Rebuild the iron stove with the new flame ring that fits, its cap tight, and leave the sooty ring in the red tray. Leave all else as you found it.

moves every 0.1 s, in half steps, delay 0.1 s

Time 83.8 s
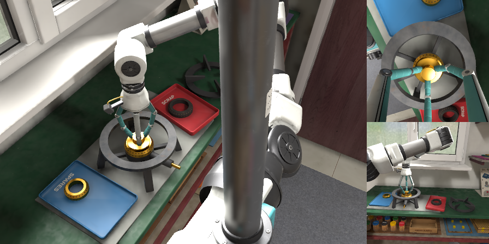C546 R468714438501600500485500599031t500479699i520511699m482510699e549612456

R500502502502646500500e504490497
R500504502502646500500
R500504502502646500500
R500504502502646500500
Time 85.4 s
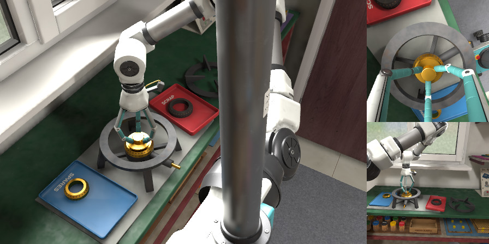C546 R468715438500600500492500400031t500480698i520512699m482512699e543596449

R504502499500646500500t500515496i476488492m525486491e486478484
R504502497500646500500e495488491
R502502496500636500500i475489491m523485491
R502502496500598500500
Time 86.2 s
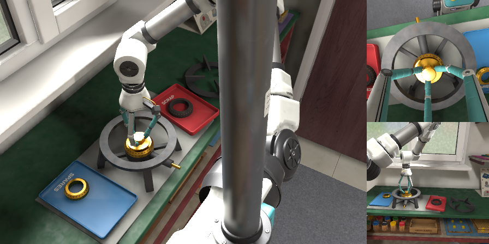C546 R468715438500600500405500467031t500480699i521513699m482511699e539588445

hold
R500504498502496500500t500508498i487494496m512494496
R500502498502492500500t500499500i500500501m500499500
R501500496500472500500i501500500m499500500
R500500498500442500500t500498500i501500500m499501500
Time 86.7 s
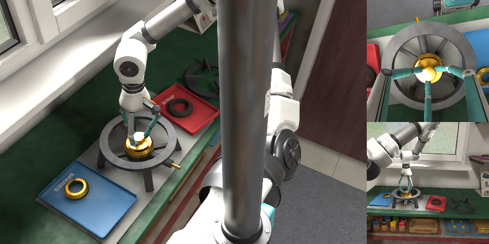C546 R468715438500600501406500466032t500479699i521513699m481511699e538588444

R500500498500410500500t500498500i502501500m499502500e525536523
R500500498500384500500t500498500i502501500m499502500
R501498496500366500500t500497500i503501500m498502500
R500498498500358500500t500498500i501500500
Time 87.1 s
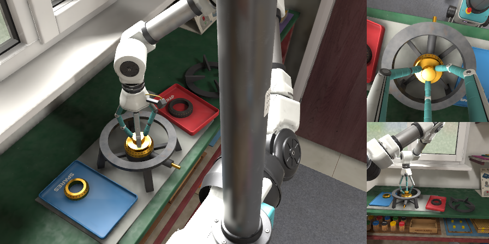C546 R468715438500600500422500437037t500477699i523514699m479512699e541592447

R500500498500354500500i499499500e525544523
R500500498500354500500t500498500i499499500m498501500
R500500498500354500500
R501500496502354500500
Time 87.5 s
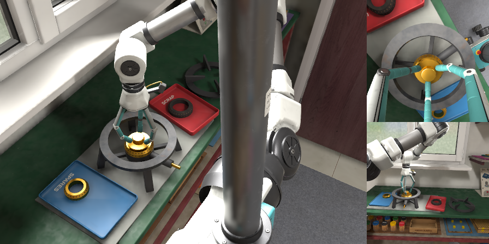C546 R468714438500600500502500400041t500474699i524514699m477514699e545599451

R501500496502354500500t500499501e518534514
R501500496500354500500
R500500498500354500500
R500500498500354500500
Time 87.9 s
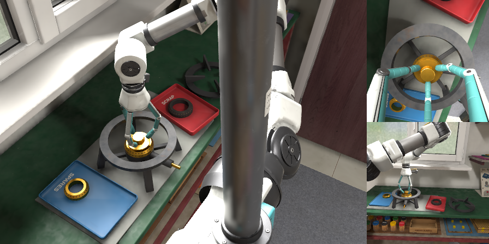C546 R468714438500600500575500434043t500472700i524514699m476514699e547604453

R500500498500352500500e515528510
R500498498500352500500
R500500498500354500500
R500500498500354500500e515528510
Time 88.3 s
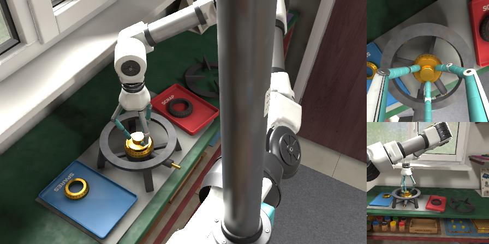C546 R468714438500600500600500500043t500472700i524514699m476514699e548608455

R501500496500354500500
R501500496500354500500
R500500498500354500500
R500500498500352500500
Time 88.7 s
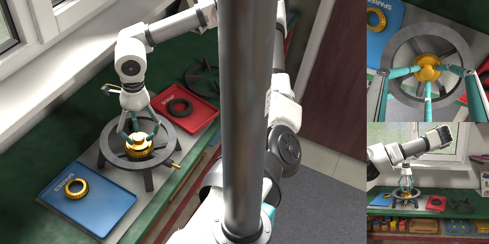C546 R468714438500600500567500574043t500472700i524514699m476514699e549611456

R500500498500352500500e511520505
R500500498500354500500
R501500496500354500500
R501502496500354500500e509520505
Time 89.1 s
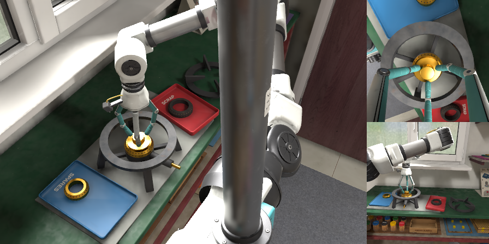C546 R468714438500600500480500598043t500472700i524514699m476514699e550613456

R501502496500354500500
R500504498500354500500
R500504498500378498500
R500502498500422498500e505516505
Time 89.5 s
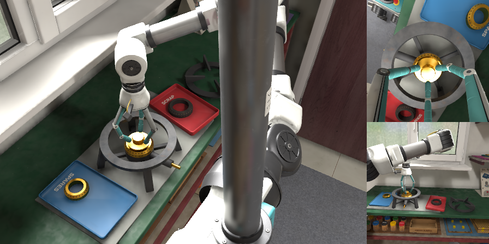C546 R468714438500600500414500552043t500472700i524514699m476514699e551615457

hold
hold
hold
hold
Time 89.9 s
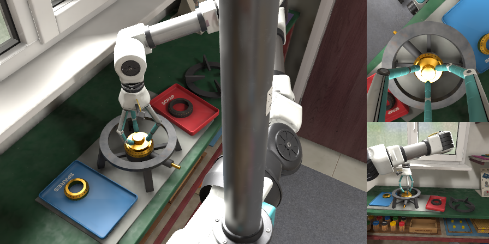C546 R468714438500600500402500520043t500472700i524514699m476514699e551617458

R501502496t500504500i498498500m502498500
R501502496500504500500t500506500i496497500m504497500
R501502494500506500500t500506500
R501500494500510500500t500506500i499500500m504498500
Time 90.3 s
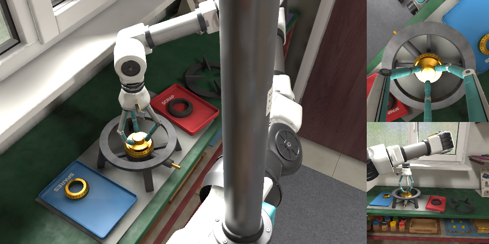C546 R468714438501600500402500521036t500477700i522512700m479512699e550617458

R501500496500518500500t500501500m504498500
R501500496502530500500i501500500m501500500
R499500496502564500500t500508497i491494497m507495497
R501500496502598500500t500514496i484491495m512491495
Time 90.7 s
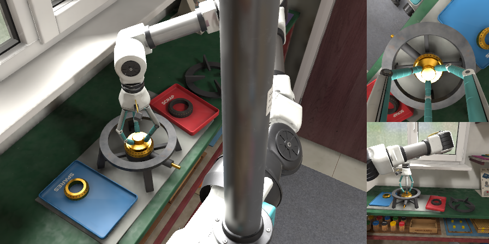C546 R468714438501600500405500533035t500477700i523512700m481512700e550617458

R500500498500624502500t500512496i486493496
R500500498500636502500t500513496i485493495m513490495
R500500498502640500500e504496499
R498500498502642500500t500514496i484492495m514489495
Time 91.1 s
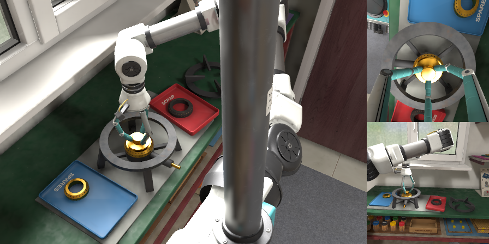C546 R468714438500600500447500585032t500479699i521511699m482512699e550614457

R498500500502642500500t500515495i482491494m516488494
R500500500502642502500t500517494i480490493m518487493
R500500500500642500500t500518494i479490493m519486493
R500500500500642500500e504490497
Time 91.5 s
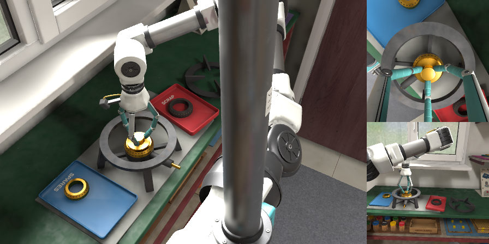C546 R468714438500600500524499597031t500479699i520511699m481511699e549612456

R500500500500642500500
R502500500502642500500
R502500498502642500500
R502500498502642500500e501486494
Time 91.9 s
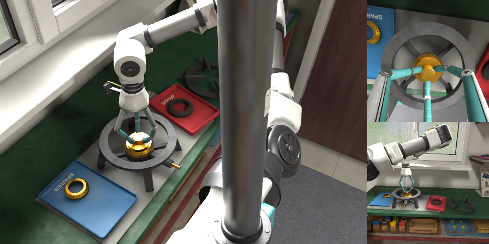C546 R468714438500600500587500550031t500479699i519511699m481510699e548610455

R502500498502640500500
R502500498502640500500
R502500498500642500500i481489493m520487492
R502500498500642500500e499480492
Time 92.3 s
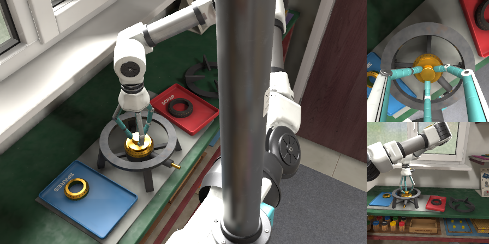C546 R468714438500600500596500473031t500479699i519511699m480510699e547606454

R502500498500642500500
R502500498502642500500e495480491
R502500498502642500500
R502500498502642500500
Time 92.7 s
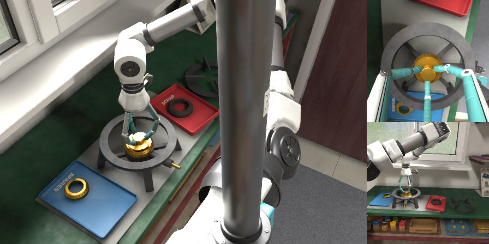C546 R468715438500600500547500412031t500479699i519511699m481510699e546603453

R502500496500642500500
R502500496500642500500
R502500496500642500500e488468482
R501500496500642500500
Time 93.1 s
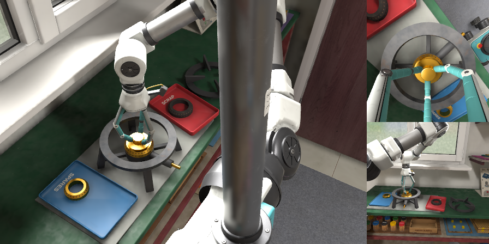C546 R468715438500600500469500405031t500479699i519511699m481510699e544597450

R500500498500640500500e482468480
R500500498500634500500
R500500498500596500500
R500500498500554500500
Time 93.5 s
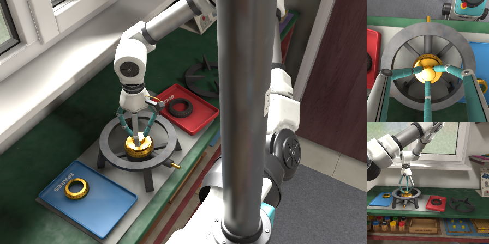C546 R468715438500600500416500446031t500479699i520511699m481511699e540591446

hold
hold
hold
Rt500517495i481488493m519485492
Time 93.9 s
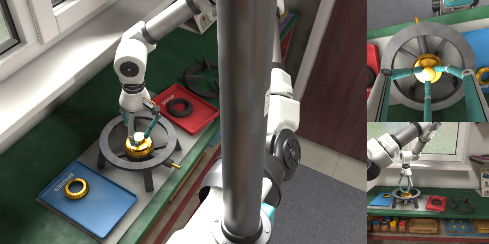C546 R468715438500600500405500468031t500479699i520511699m481511699e539589445

R500500498500498500500t500509498i490494497m510492497
R500498498500492500500t500501500i499500500m500500501
R501496496500472498500t500499500i501501500m499501500e517516512
R501496496500442498500t500499500i501501500m499501500
R501498496500410500500t500498499i502500499m499501499
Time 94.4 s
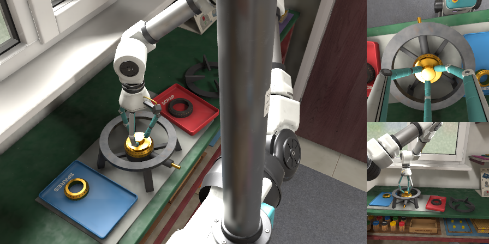C546 R468714438500600500407500463034t500478699i521512700m480511700e540590445

R500498498500384500500t500498500i502501500m498501500
R500500498500366500500t500497500i502501500m498502500
R500500498500358500500
R500502498500354500500t500498500
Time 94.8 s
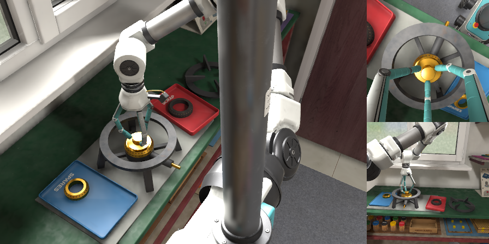C546 R468714438500600500452500412040t500474699i523513699m477513699e543595449

R501500496500354500500t500498500e524542521
R501500496500354500500m499500500
R500502498500354500500i501501500
R500500498500352500500
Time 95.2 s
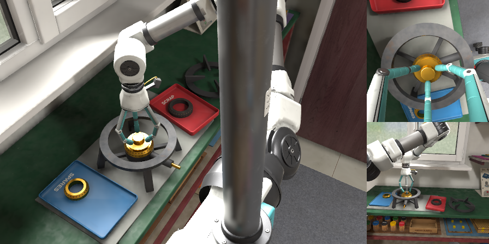C546 R468714438500600500532500405042t500472699i524513699m476514699e545601452

R500500498500352500500
R500500498500352500500m500501500e519530512
R501502496500354500500
R500502498500354500500
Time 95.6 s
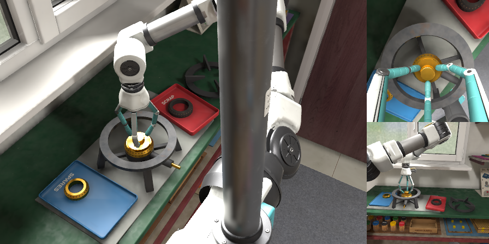C546 R468714438500600500592500461043t500472699i524514699m476514699e547605453

R500500498500354500500
R501500496500354500500e517528510
R500500498500354500500
R500502498500352500500
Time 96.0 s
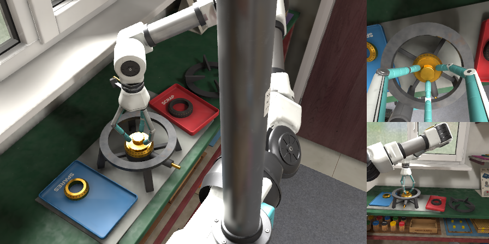C546 R468714438500600501591499541043t500472699i525514699m476514699e548608455

R500502498500352500500
R501500496500352500500e515526508
R501500496500354500500
R501500496498354500500
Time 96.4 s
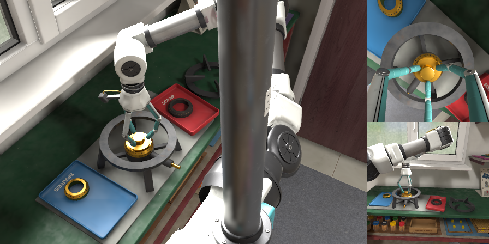C546 R468714438500600501540499592043t500472699i525514699m476514699e549612456

R500500498500354498500
R500502498500352498500
R500502498500352500500e510516503
R500504498500352500500
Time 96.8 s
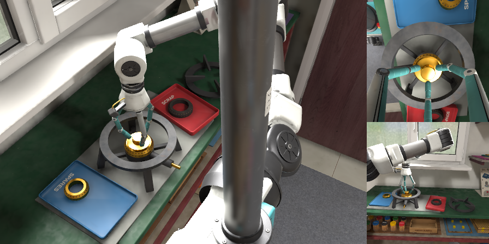C546 R468714438500600501459500591043t500472699i525514699m476514699e550614457

R500504498500354500500e511522505
R500502498500378500500
R501502496500422500500
hold
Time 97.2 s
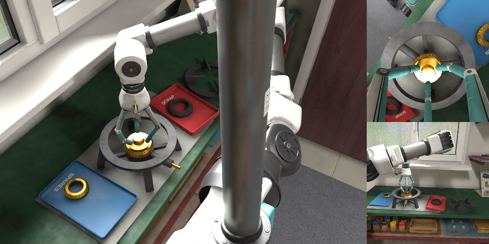C546 R468714438500600501406500534043t500472699i525514699m476514699e550616457

hold
hold
hold
R500500498500502500500t500502500i498499500m502498500
R500500498500504500500t500504500i496498500m504497500
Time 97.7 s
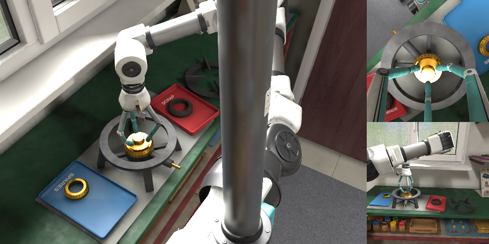C546 R468715438500600500402500518043t500472699i525514699m476514699e551617457

R502500498500508500500t500504500
R502500496500512500500t500504500i496498500m504498500
R501502496500518500500t500504500i496498500m504498500
R501502496500530500500t500504500i501500500m500499500
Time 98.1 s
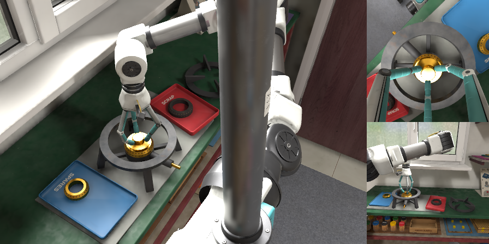C546 R468714438500600500402500521036t500476699i522513699m480512699e551617457

R500502498500562500500t500503499i495497498m505497498
R500502498500598500500t500509497i487493496m513492496e502498498
R500500498500624500500t500515495i479489493m520487493
R500500498502636500500t500516495i478489492m520487492
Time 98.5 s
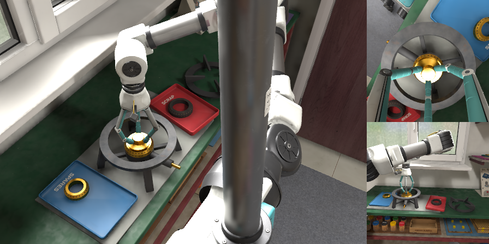C546 R468715438500600500410500543033t500478699i521512699m481512699e550616457

R500500498502640500500i478490493e502496498
R500500498502642500500
R500500498500642500500i478491493
R500500498500642500500m519487493
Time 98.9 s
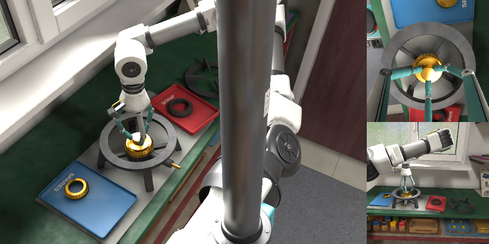C546 R468715438500600501473500596031t500479699i520510699m482511699e550614457

R500500498500642500500
R500500500500642500500e502490496
R500500500502642500500
R502500500502642500500
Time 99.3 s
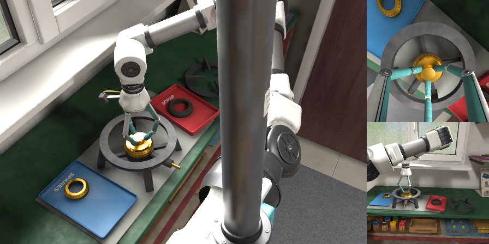C546 R468715438500600500551500586031t500478699i520510699m482511699e549611456

R502500498502642500500e501490496
R502500498500642500500
R502502498500642500500
R502500498500642500500
